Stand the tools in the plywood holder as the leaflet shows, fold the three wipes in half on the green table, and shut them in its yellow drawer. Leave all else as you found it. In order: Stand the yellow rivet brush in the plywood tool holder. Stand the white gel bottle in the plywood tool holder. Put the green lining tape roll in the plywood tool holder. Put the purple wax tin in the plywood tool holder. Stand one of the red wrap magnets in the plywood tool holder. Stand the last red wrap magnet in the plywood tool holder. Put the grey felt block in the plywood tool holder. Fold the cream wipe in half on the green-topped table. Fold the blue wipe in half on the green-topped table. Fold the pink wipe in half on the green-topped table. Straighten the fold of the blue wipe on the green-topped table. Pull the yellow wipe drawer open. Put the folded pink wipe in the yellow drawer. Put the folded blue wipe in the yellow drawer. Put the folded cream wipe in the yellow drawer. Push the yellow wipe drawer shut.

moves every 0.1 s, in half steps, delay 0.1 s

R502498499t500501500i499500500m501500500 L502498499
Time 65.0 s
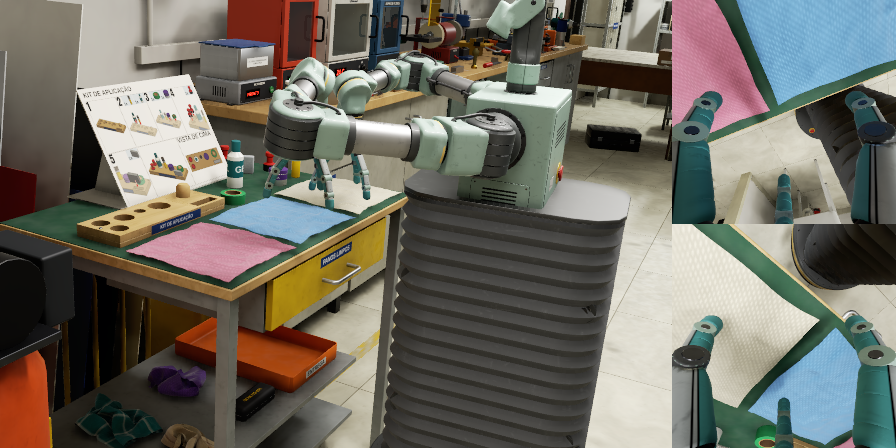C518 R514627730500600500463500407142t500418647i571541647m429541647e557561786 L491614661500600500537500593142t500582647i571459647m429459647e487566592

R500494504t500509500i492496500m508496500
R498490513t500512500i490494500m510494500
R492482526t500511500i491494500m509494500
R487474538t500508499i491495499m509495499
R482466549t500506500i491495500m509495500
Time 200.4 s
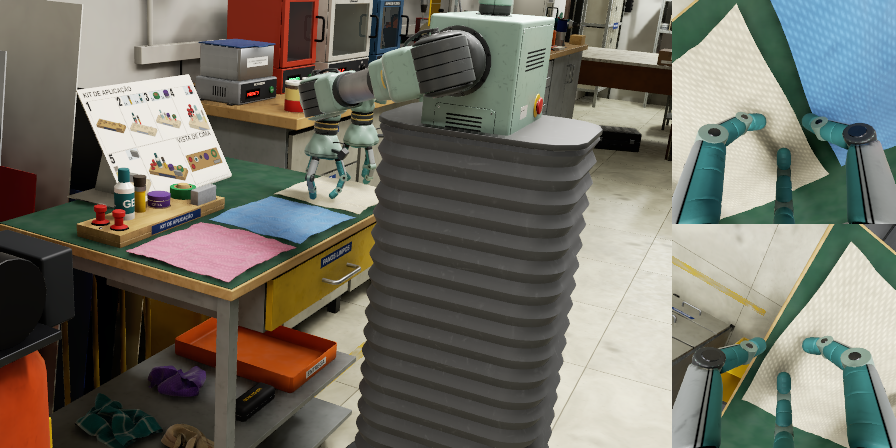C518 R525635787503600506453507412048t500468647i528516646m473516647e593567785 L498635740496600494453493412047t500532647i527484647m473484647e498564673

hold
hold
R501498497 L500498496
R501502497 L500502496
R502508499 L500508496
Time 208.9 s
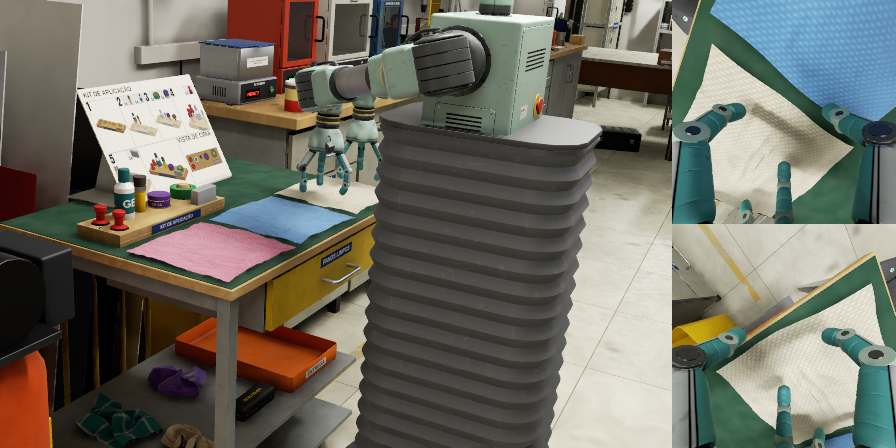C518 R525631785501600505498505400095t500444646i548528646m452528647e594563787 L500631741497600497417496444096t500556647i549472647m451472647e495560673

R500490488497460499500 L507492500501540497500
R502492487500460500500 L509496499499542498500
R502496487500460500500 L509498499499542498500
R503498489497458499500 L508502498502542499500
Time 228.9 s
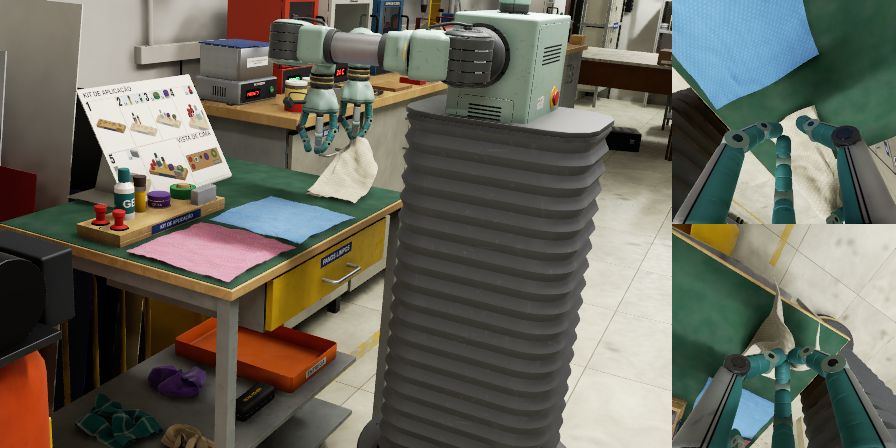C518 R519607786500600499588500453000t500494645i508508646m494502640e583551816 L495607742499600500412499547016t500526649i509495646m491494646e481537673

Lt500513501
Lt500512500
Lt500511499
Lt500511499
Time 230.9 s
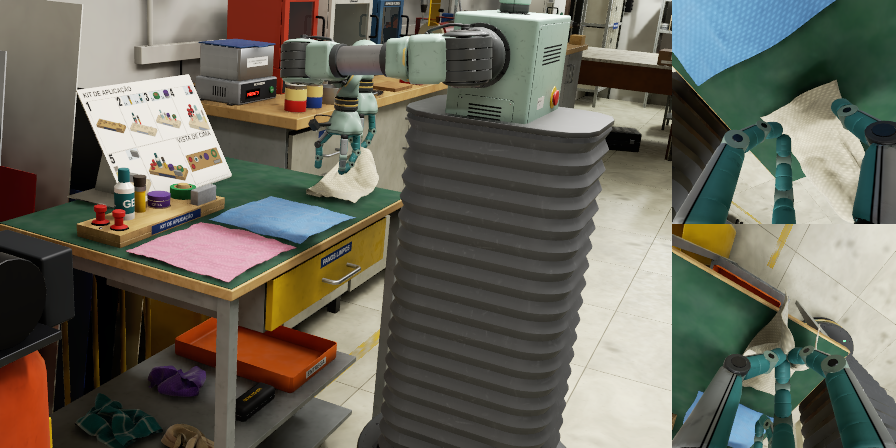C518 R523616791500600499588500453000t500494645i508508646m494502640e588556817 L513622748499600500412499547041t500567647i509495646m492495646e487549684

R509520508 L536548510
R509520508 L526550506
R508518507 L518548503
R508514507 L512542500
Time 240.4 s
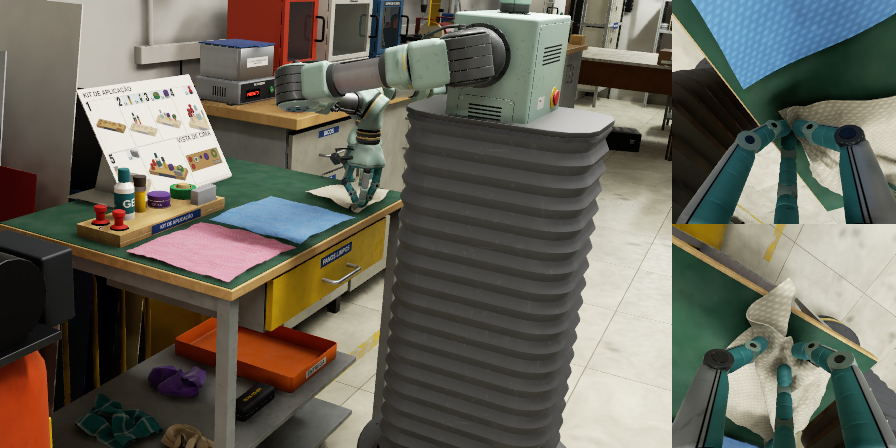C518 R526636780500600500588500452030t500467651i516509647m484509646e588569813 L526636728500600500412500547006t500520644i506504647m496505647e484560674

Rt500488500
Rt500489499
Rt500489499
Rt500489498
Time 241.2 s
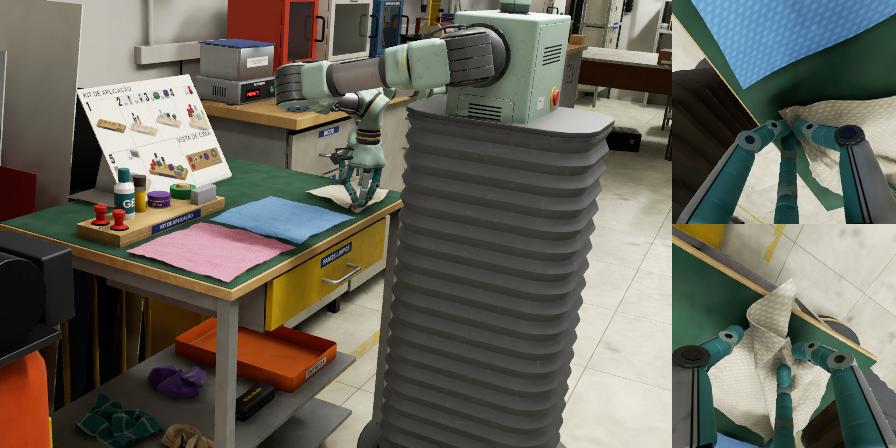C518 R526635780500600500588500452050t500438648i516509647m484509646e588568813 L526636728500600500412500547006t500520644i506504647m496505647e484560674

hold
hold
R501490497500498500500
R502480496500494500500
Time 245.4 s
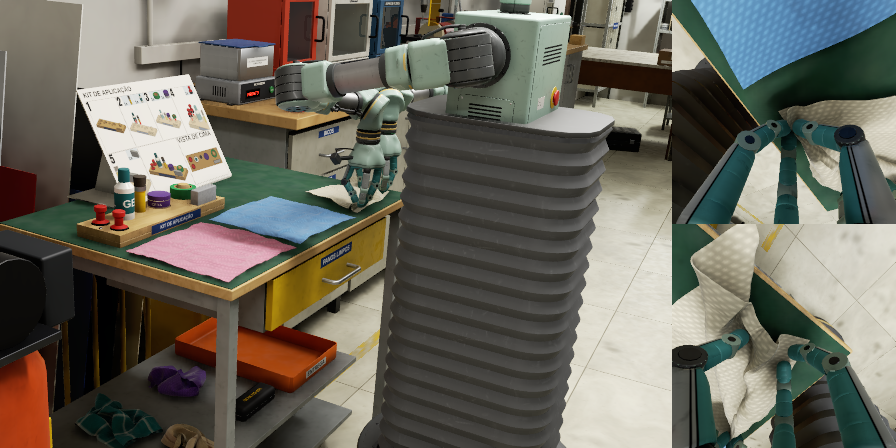C518 R539638772500600500594500466037t500448646i512507647m488507647e594570814 L526636728500600500412500547006t500520644i506504647m496505647e484560674

R501508497
R501506497
R502504499
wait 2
Rt500505500i497499500m503499500
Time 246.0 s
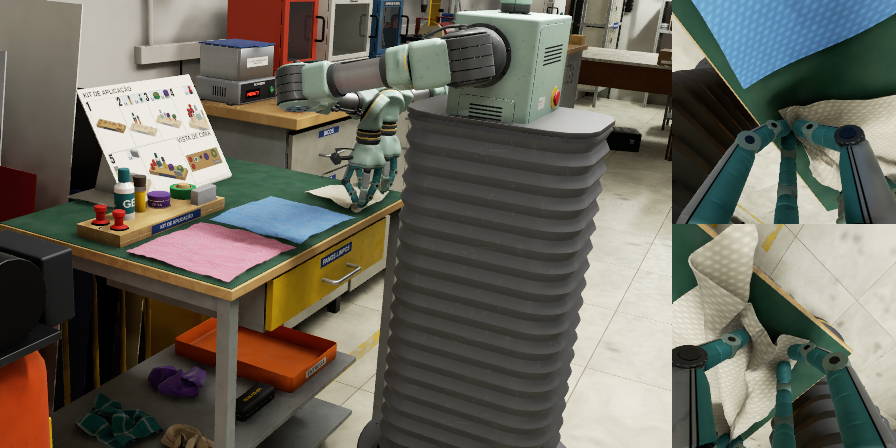C518 R539638772500600500594500466037t500448646i512507646m488506646e594570814 L526636728500600500412500547006t500520644i506504647m496505647e484560674

R501502497i496498500m504498500
Rt500505500
Rt500505500i500501500m500501500
Rt500505501
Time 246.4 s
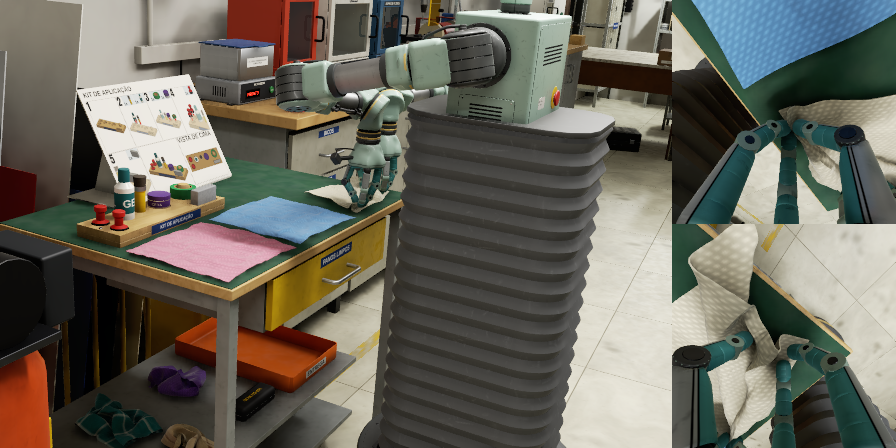C518 R539638772500600500594500466032t500453646i512506647m489506647e594570814 L526636728500600500412500547006t500520644i506504647m496505647e484560674

R499502498t500505501
Rt500505500
Rt500505499
Rt500506499
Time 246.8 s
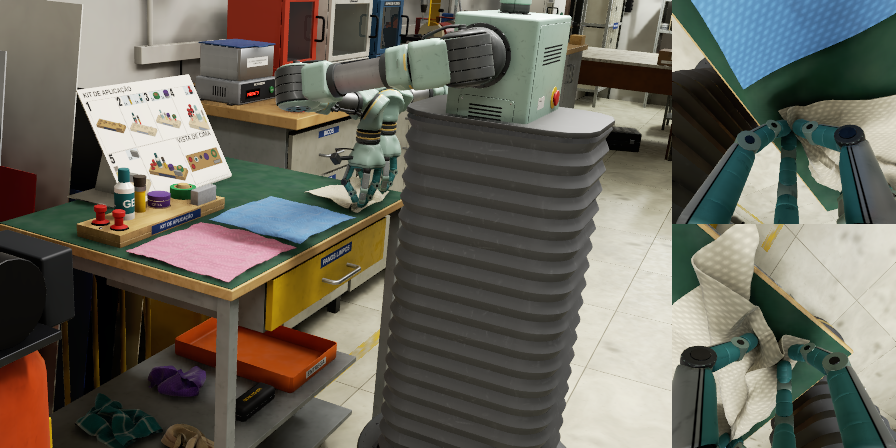C518 R538638772500600500594500466029t500459647i512507646m489507646e594570814 L526636728500600500412500547006t500520644i506504647m496505647e484560674

R502502499t500505500
Rt500504500
Rt500504500
Rt500504500
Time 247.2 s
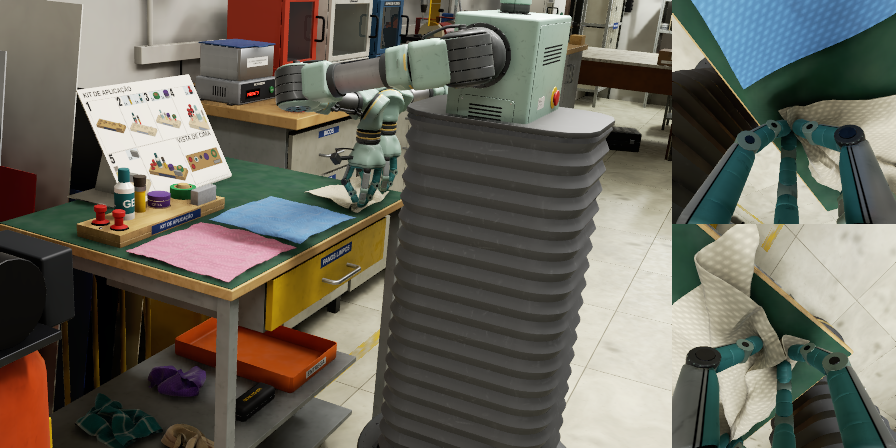C518 R539638772500600500594500466025t500464646i512507646m489507646e594570814 L526636728500600500412500547006t500520644i506504647m496505647e484560674

Rt500504500
R501504497t500504500
Rt500504500
R501502497t500504500
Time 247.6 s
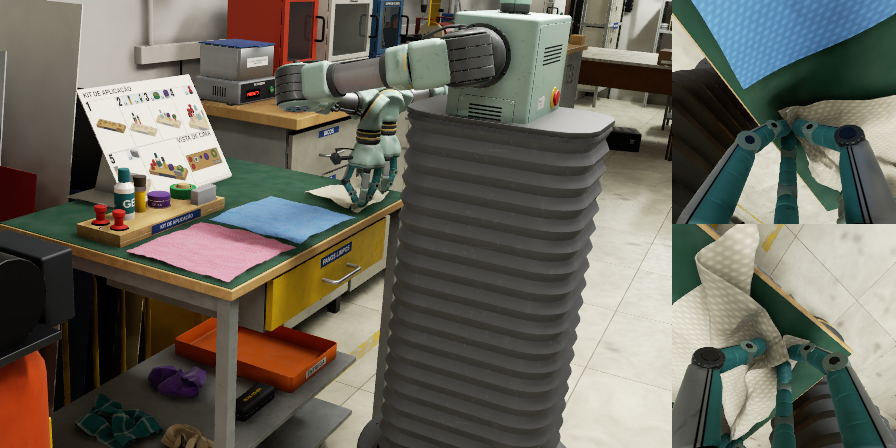C518 R539638772500600500594500466022t500469646i512507646m489507646e594570814 L526636728500600500412500547006t500520644i506504647m496505647e484560674

Rt500504500
Rt500504500
Rt500504500
Rt500504500
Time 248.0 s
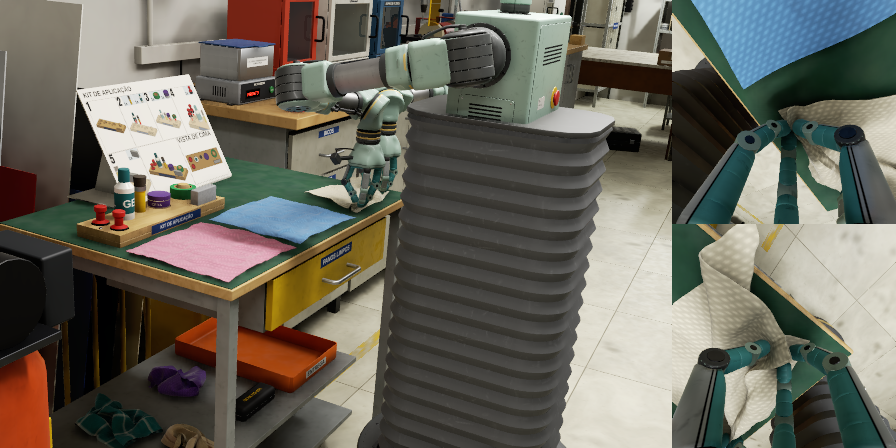C518 R539638772500600500594500466019t500475646i512507646m489507646e594570814 L526636728500600500412500547006t500520644i506504647m496505647e484560674

Rt500505500
Rt500505500
Rt500505500
Rt500505500
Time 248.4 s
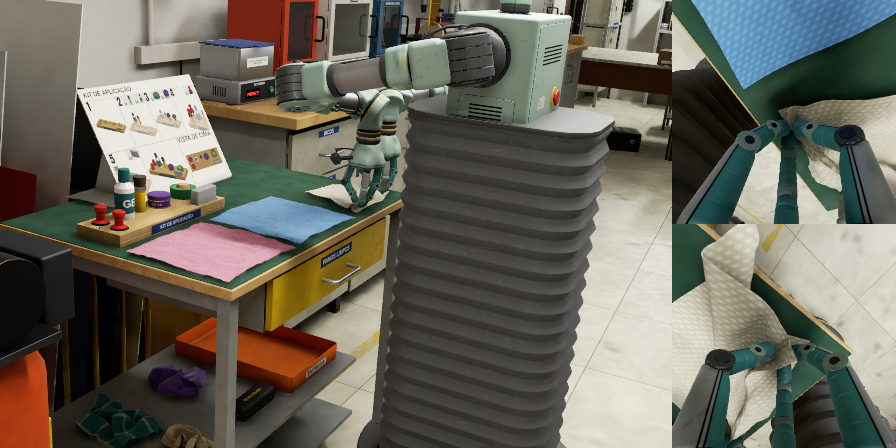C518 R539638772500600500594500466016t500479646i512507646m489507646e594570814 L526636728500600500412500547006t500520644i506504647m496505647e484560674

Rt500505500
Rt500505500
Rt500506500
Rt500504498i496497498m504497498
Rt500510495i488492494m512492494
R505502497t500516491i481488488m519488488
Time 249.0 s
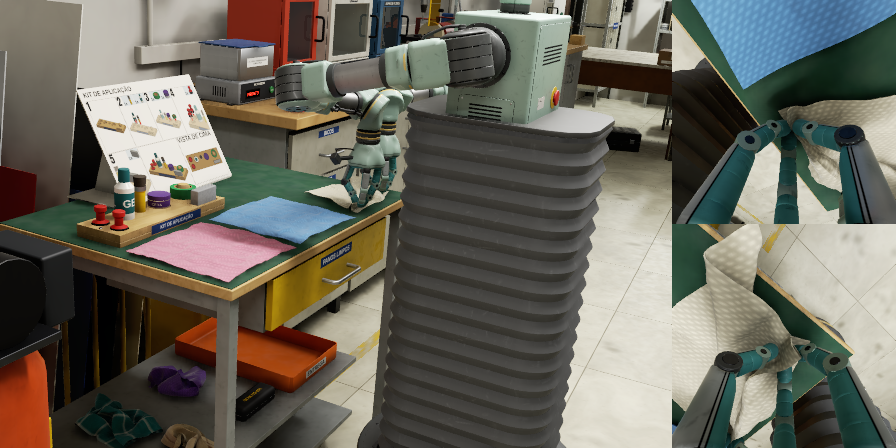C518 R538638772499600501594501466012t500484647i511508646m489507646e594570814 L526636728500600500412500547006t500520644i506504647m496505647e484560674

Rt500515492i483489488m517489488
Ri486492490
R502500496
hold
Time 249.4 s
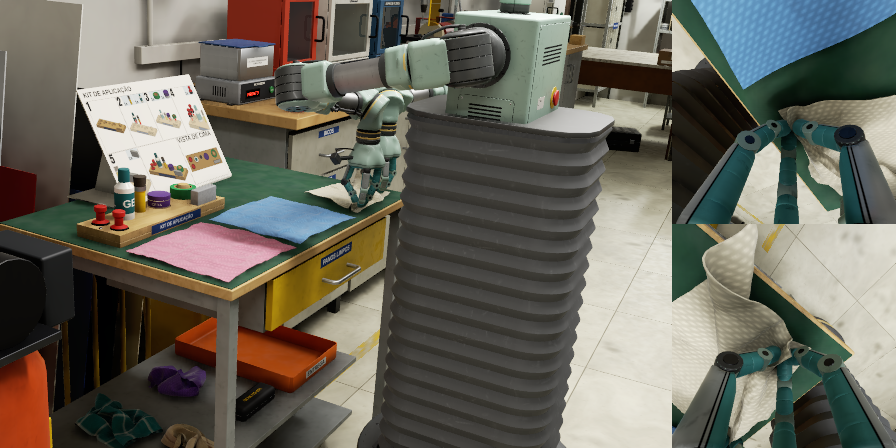C518 R538639772500600500594500466001t500488645i505503643m494504644e594570814 L526636728500600500412500547006t500520644i506504647m496505647e484560674

hold
hold
R501502497
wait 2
R502496496 L501492497
R502488496500502500500 L501484497
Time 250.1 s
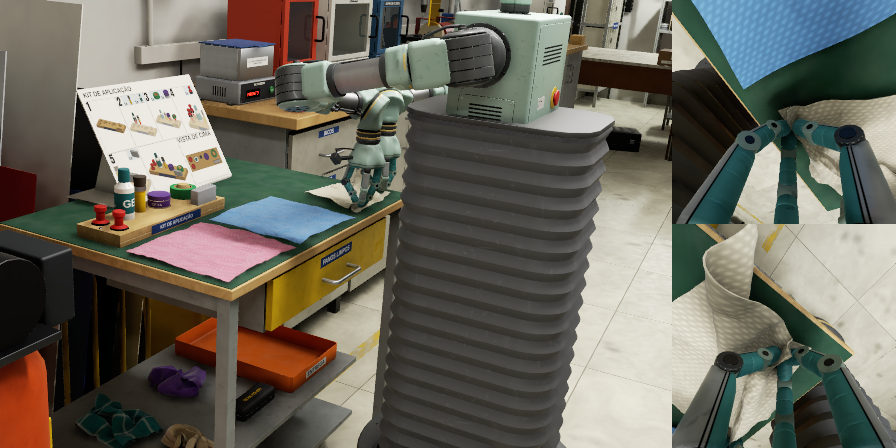C518 R538639772500600500594500466001t500488645i505503643m494504644e594571814 L526636728500600500412500547006t500520644i506504647m496505647e484560674

R501478497 L501474497
R499466498 L499466498
R497456499500502500500 L496456500
R496450500500504500500 L492450502
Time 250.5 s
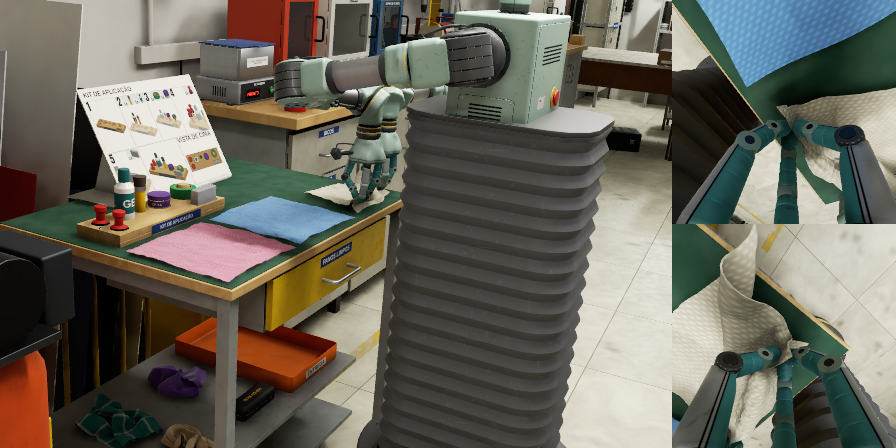C518 R538635772500600500594500465000t500488645i505503643m494504644e594568815 L525631728500600500412500547006t500520644i506504647m496505647e484557674

R490444503 L485444506
R487440505500504500500 L480442509
R483438510500504500500 L474442515
R479438512 L470444515
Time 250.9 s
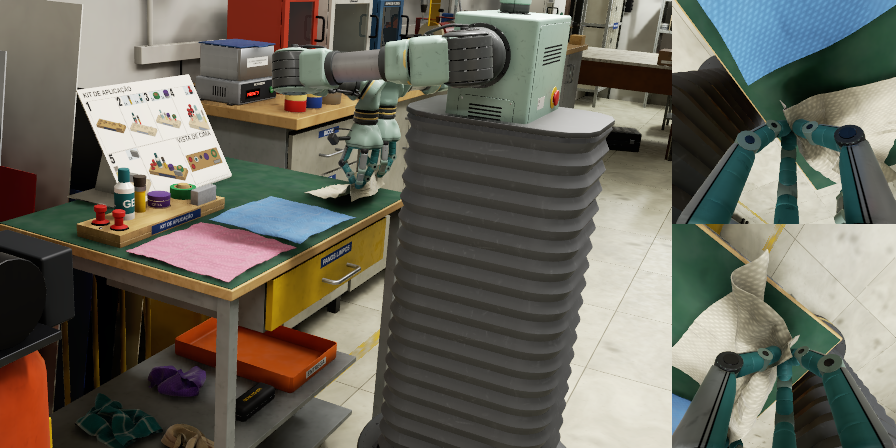C518 R537627773500600500593500463000t500488645i505503643m494504644e593565816 L523623729500600500412500547006t500520644i506504647m496505647e482552674

R477440513502504499500 L467446519
R475440512502504499500 L464448518
R474440511500504500500 L464448518
R474440511500504500500 L463448519
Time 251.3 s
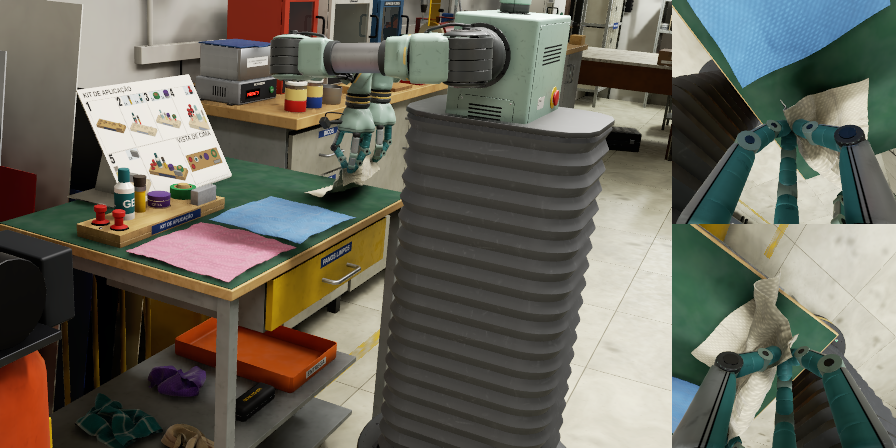C518 R533617776500600501592500461000t500488645i505503643m494504644e590559817 L517614733500600500412500547006t500520644i506504647m496505647e481545673

R475442512500504500500 L463448519
R475442512500504500500 L464450518
R473444513500504500500 L463450519
R470444515500504500500 L463452519
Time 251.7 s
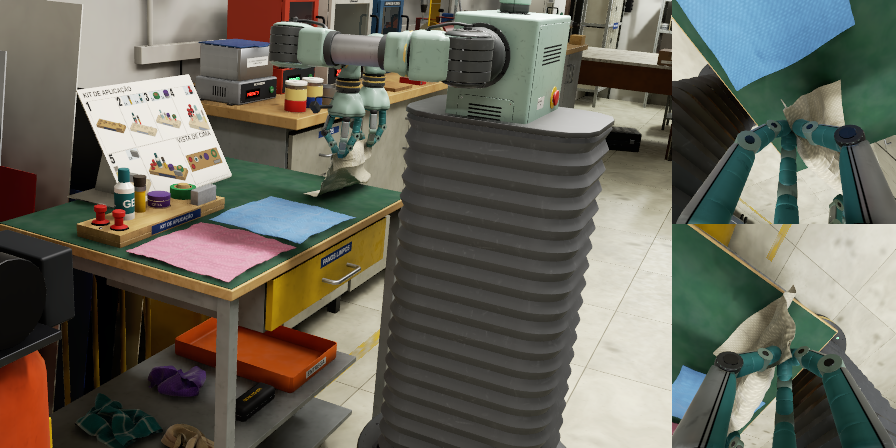C518 R528608778500600500591500459000t500488645i505503643m494504644e587553817 L511606736501600500412501547006t500520644i506504647m496505647e481538673

R468446516500504500500 L461452520501500502500
R464448518500504500500 L459452521
R462452518500504500500 L459454521
R460454519500504500500 L457456522
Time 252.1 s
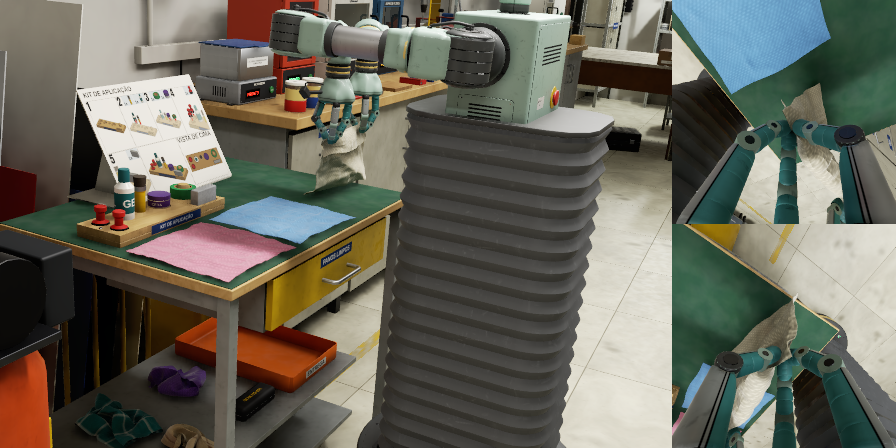C518 R523599781500600500590500457000t500488645i505503643m494504644e584547817 L504599740500600500412500547006t500520644i506504647m496505647e481532674

R460456519500504500500 L457456522
R460456519500504500500 L455458522
R460458519503504501500 L456460521
R463462519503504501500 L460462519
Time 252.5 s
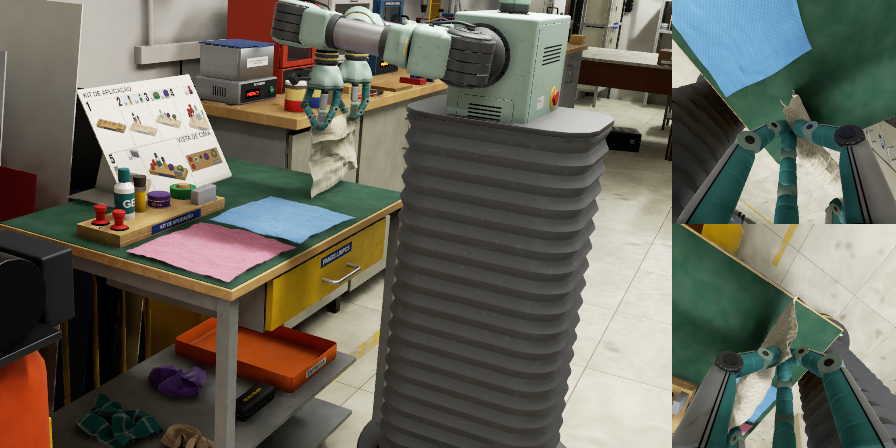C518 R516592785500600500589500455000t500488645i505503643m494504644e579542815 L496592744500600500412500547006t500520644i506504647m496505647e482527675

R468466516 L465466516
R473470513500504500500 L473470513
R480476509 L478478510
R484482505 L485482506
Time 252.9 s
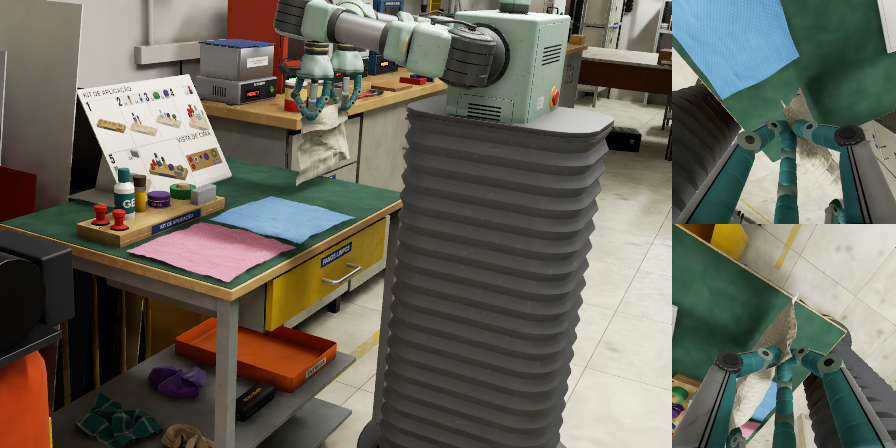C518 R510587788500600500588500453000t500488645i505503643m494504644e575537813 L490586748500600500412500547006t500520644i506504647m496505647e484523677

R490488503
L497494499
hold
L501498497
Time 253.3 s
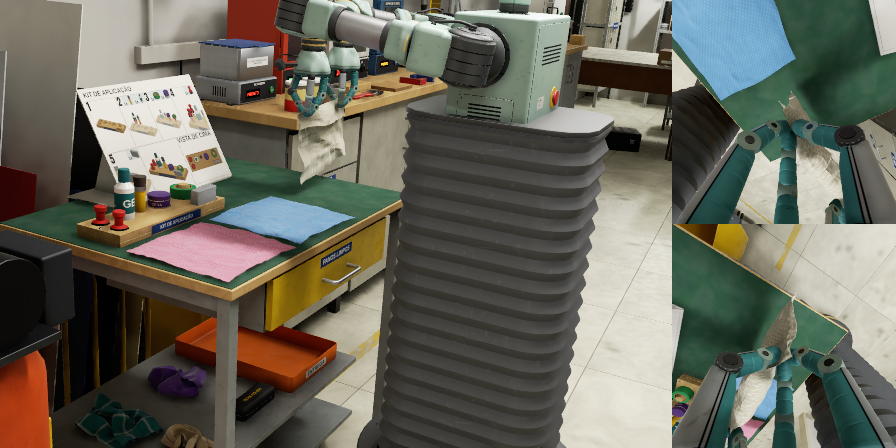C518 R508586789500600500588500452000t500488645i505503643m494504644e574536813 L489585748500600500412500547006t500520644i506504647m496505647e484522678

hold
hold
hold
hold
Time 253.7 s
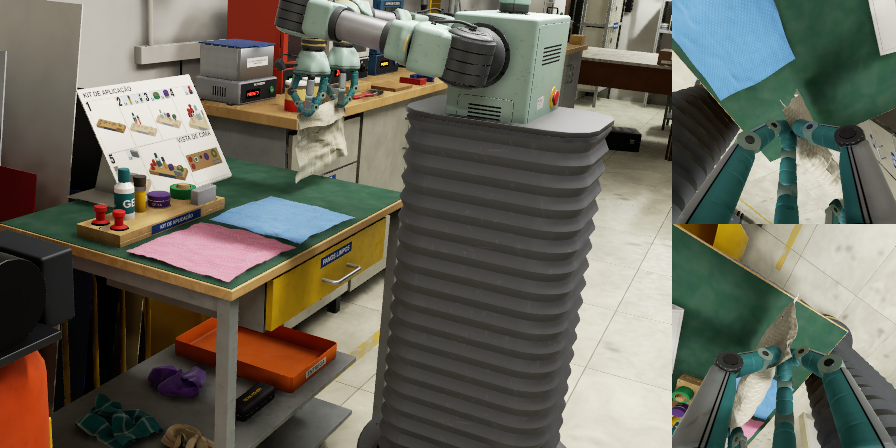C518 R508586789500600500588500452000t500488645i505503643m494504644e574536813 L489585748500600500412500547006t500520644i506504647m496505647e484522678

hold
hold
hold
hold
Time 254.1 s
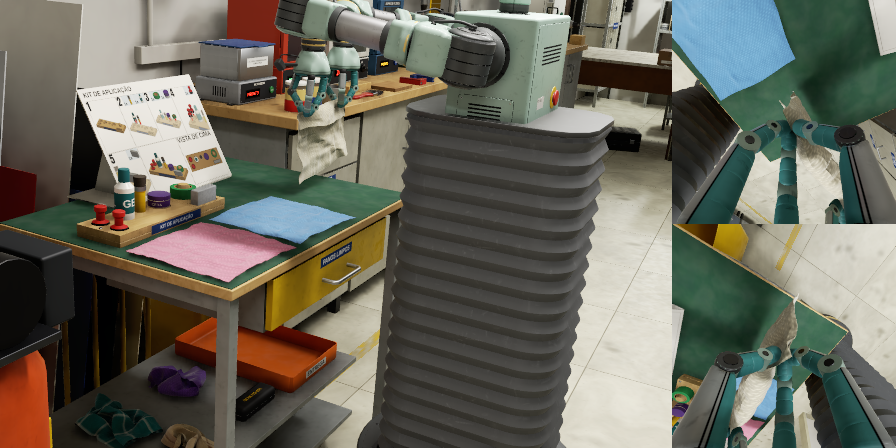C518 R508586789500600500588500452000t500488645i505503643m494504644e574536813 L489585748500600500412500547006t500520644i506504647m496505647e484522678

hold
hold
hold
hold
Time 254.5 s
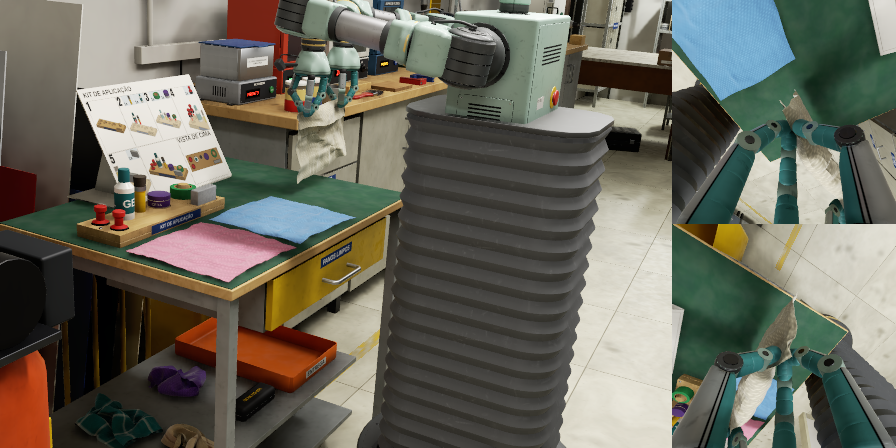C518 R508586789500600500588500452000t500488645i505503643m494504644e574536813 L489585748500600500412500547006t500520644i506504647m496505647e484522678

hold
hold
hold
hold
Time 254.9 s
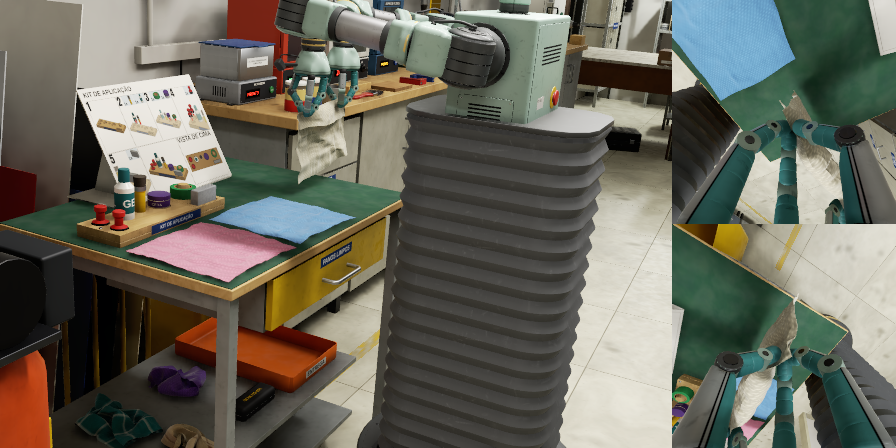C518 R508586789500600500588500452000t500488645i505503643m494504644e574536813 L489585748500600500412500547006t500520644i506504647m496505647e484522678

hold
R498498497 L496498498
R495500499 L493498500
R487502501 L485498502
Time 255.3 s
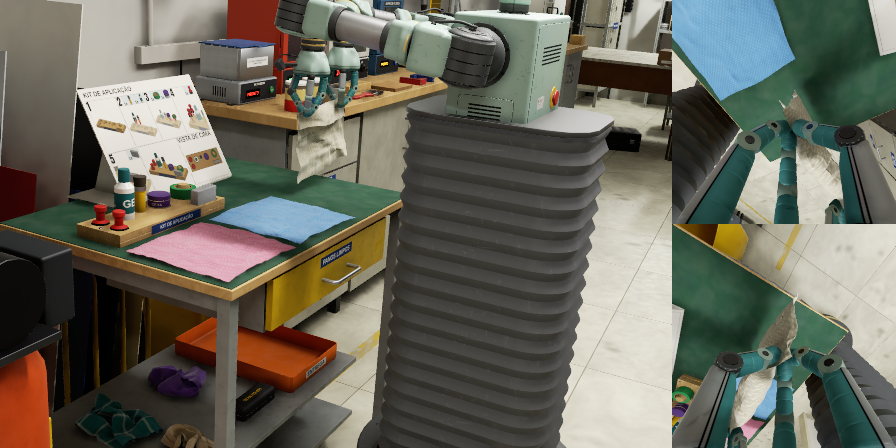C518 R508586789500600500588500452000t500488645i505503643m494504644e573536813 L488585749500600500412500547006t500520644i506504647m496505647e484522678

R483504503 L481500504
R477506504 L473500506
R472508507 L470502508
R468510509 L464502509
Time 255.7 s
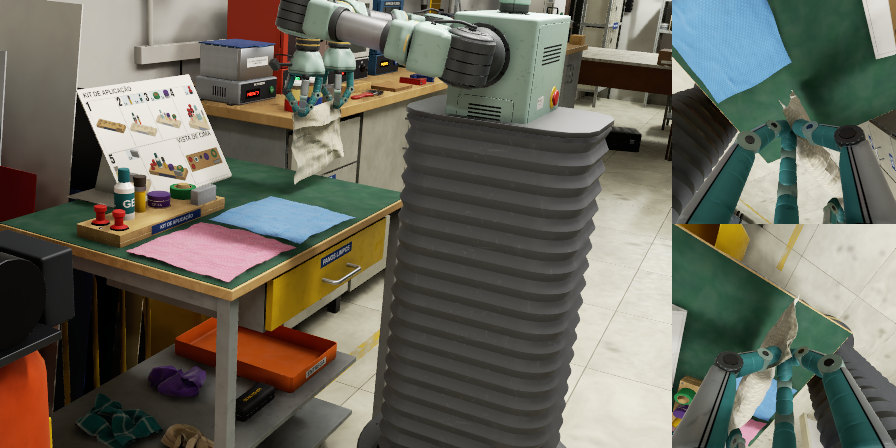C518 R505587790500600500588500452000t500488645i505503643m494504644e572536812 L485586750500600500412500547006t500520644i506504647m496505647e484522679

R465510511 L460502511
R464512509 L458502511
R464510509 L459502512
R464512509 L459502512
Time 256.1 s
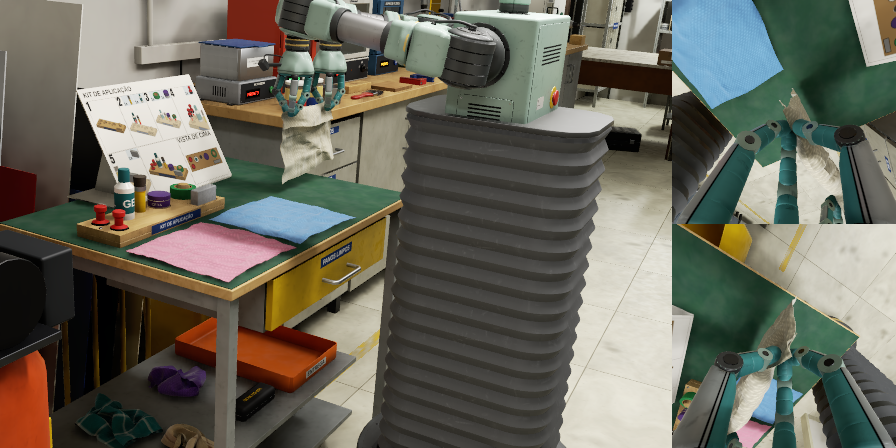C518 R499589792501600500588500452000t500488645i505503643m494504644e568537809 L478587752500600500412500547006t500520644i506504647m496505647e486523681

R464510509 L460504511
R464512509 L465512507
R466516508 L474520503
R474522503 L490528494
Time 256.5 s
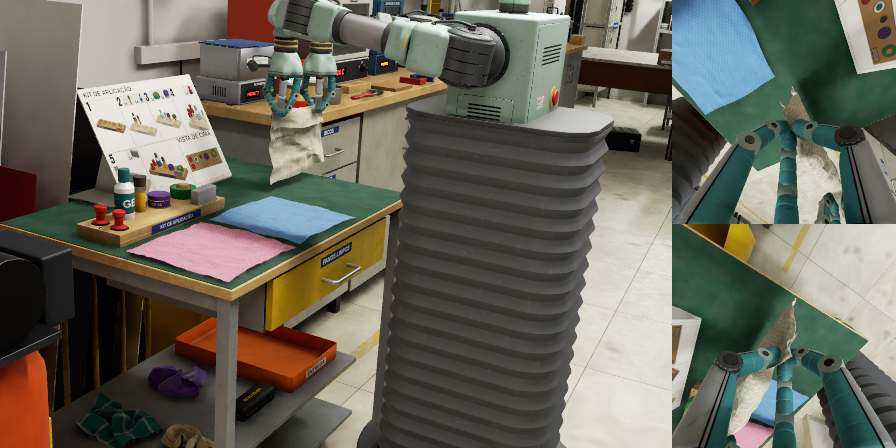C518 R492592794500600500588500452000t500488645i505503643m494504644e563538806 L471588754500600500412500547006t500520644i506504647m496505647e488524685

R486528499 L509532488
R502532492 L522532483
R515532489 L528532481
R524530486 L531532482
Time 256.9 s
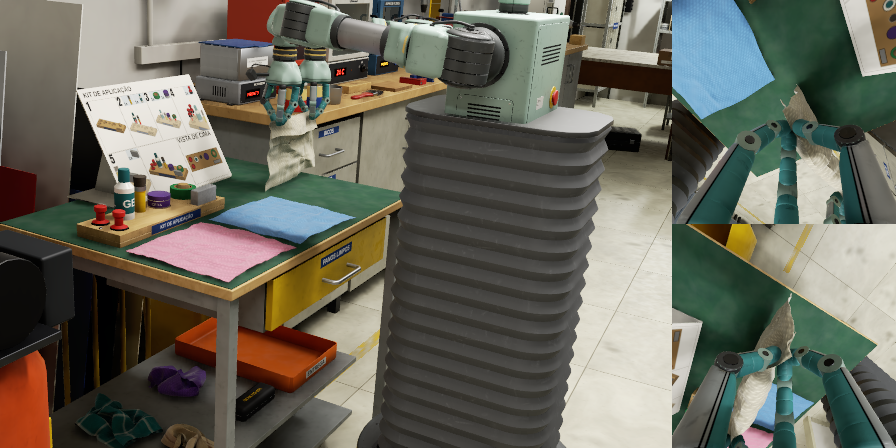C518 R490598794500600500588500452000t500488645i505503643m494504644e561541804 L473595753500600500412500548006t500520644i506504647m496505647e486528683

R528528484 L531532482
R527528482 L530530480
R527528482e515536505 L530528480
R527526482e515532505 L532528479
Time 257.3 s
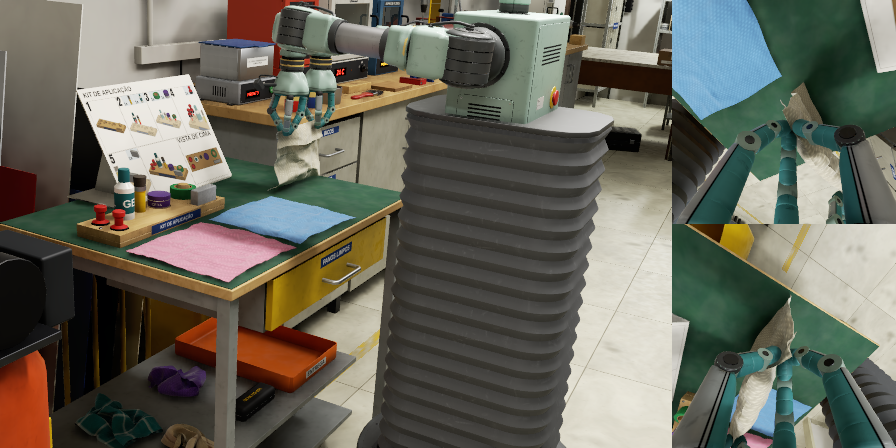C518 R494602793500600500588500452000t500488645i505503643m494504644e563544806 L477600751500600500412500547006t500520644i506504647m496505647e485531681

R529526483 L530528480
R529526483 L531528482
R531526482 L533530481
R530526480 L532530479
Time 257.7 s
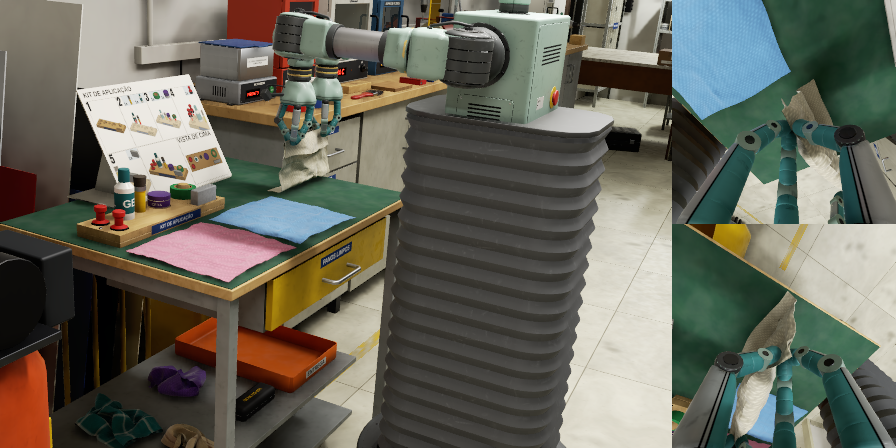C518 R499607790500600500588500452000t500488645i505503643m494504644e567549808 L482605748500600500412500547006t500520644i506504647m496505647e483534678

R531526482 L532530479
R528526481 L530528480
R528526481 L533528481
R528526481 L530528480
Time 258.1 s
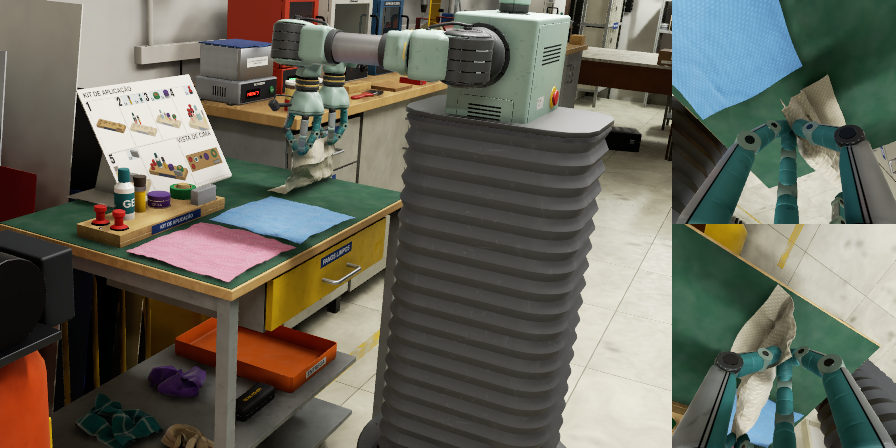C518 R504613787500600500588500452000t500488645i505503643m494504644e571553809 L488611745500600500412500547006t500520644i506504647m496505647e482538676

R529526483 L530528480
R529526483 L530530480
R529526483 L530530480
R529526483 L533528481
